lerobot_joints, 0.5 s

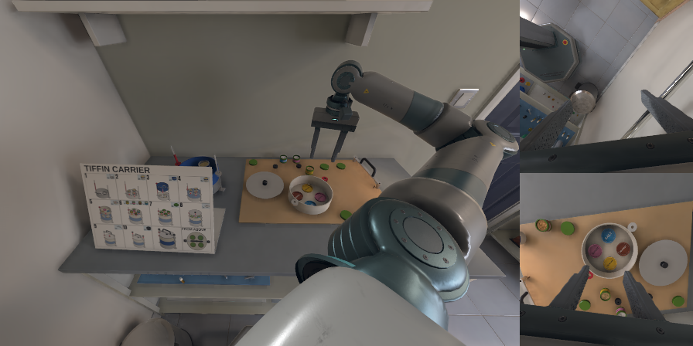R joints 101 103 -80 122 -81 108 -99, 317 -584 1091, 1 0 -100, 87 48 1, 64. L joints 62 127 -40 129 120 -99 12, 198 553 1194, 0 0 -100, 0 100 0, 128. Torso joints 730. Base. Head -45 41. Camera 111 -59 1463, 53 -53 -66, -70 -71 0
{"right_j1.pos": 100.8, "right_j2.pos": 103.0, "right_j3.pos": -80.1, "right_j4.pos": 122.1, "right_j5.pos": -81.1, "right_j6.pos": 108.1, "right_j7.pos": -98.7, "right_grip.pos": 50, "left_j1.pos": 61.5, "left_j2.pos": 127.2, "left_j3.pos": -39.6, "left_j4.pos": 128.9, "left_j5.pos": 120.3, "left_j6.pos": -99.1, "left_j7.pos": 11.7, "left_grip.pos": 100, "t1.pos": 730.1, "forward.pos": 0.0, "left.pos": 0.0, "turn_left.pos": 0.0, "pan.pos": -44.6, "tilt.pos": 41.4}

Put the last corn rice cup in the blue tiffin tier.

{"right_j1.pos": 82.4, "right_j2.pos": 124.9, "right_j3.pos": -70.5, "right_j4.pos": 125.4, "right_j5.pos": -78.8, "right_j6.pos": 98.3, "right_j7.pos": -92.8, "right_grip.pos": 50, "left_j1.pos": 61.5, "left_j2.pos": 127.2, "left_j3.pos": -39.4, "left_j4.pos": 128.9, "left_j5.pos": 120.4, "left_j6.pos": -99.2, "left_j7.pos": 11.8, "left_grip.pos": 100, "t1.pos": 729.5, "forward.pos": -0.1, "left.pos": -0.2, "turn_left.pos": 0.0, "pan.pos": -44.5, "tilt.pos": 41.4}
